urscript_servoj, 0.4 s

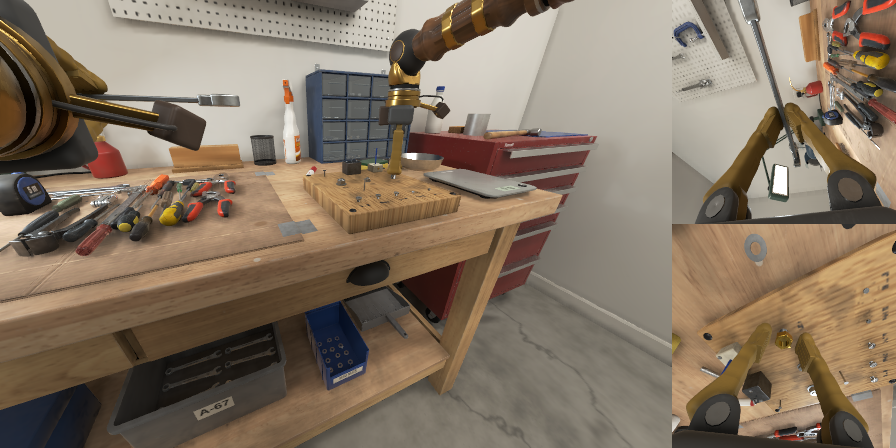R joints 108 36 52 56 118 77 142, 599 -371 64, -1 0 -100, -77 64 1, 32. L joints 136 -12 33 134 33 97 -104, 482 81 183, 100 5 0, 0 0 -100, 4. Torso joints 381. Camera 173 -37 172, 82 -36 -44, -40 -92 1
servoj([1.8893, 0.6200, 0.9092, 0.9734, 2.0582, 1.3380, 2.4769]) # right
rq_move(173) # right
servoj([2.3778, -0.2111, 0.5692, 2.3311, 0.5846, 1.6852, -1.8072]) # left
rq_move(245) # left
set_torso([0.381])

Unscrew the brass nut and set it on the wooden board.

servoj([1.8882, 0.6222, 0.9107, 0.9747, 2.0588, 1.3367, 2.4732]) # right
rq_move(222) # right
servoj([2.3783, -0.2102, 0.5699, 2.3318, 0.5844, 1.6861, -1.8057]) # left
rq_move(255) # left
